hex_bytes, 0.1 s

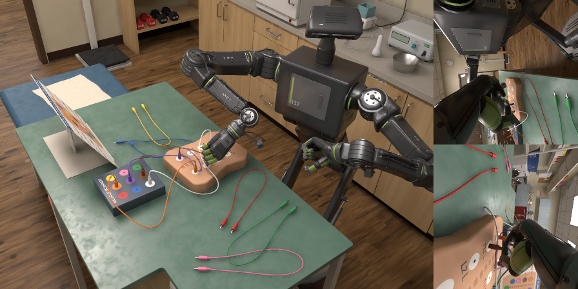R -31 1002 1171, -69 68 23, -32 0 -95, 0, tips 18 37 106, 19 49 108, 6 45 62, -10 43 56, -22 42 51. L 291 901 1034, -74 68 4, -5 1 -100, 12, tips 18 -28 106, 18 -66 107, 7 -44 74, -10 -41 66, -21 -39 60. Base. Camera 1989, 1 62 78, 100 -1 0

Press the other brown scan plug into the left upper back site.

7EF8027F6800800800FF07F37738417E08B38538008008218007F381B8067F3821800800800800800800DFB800800800800800800800800800800800800800800800800800800
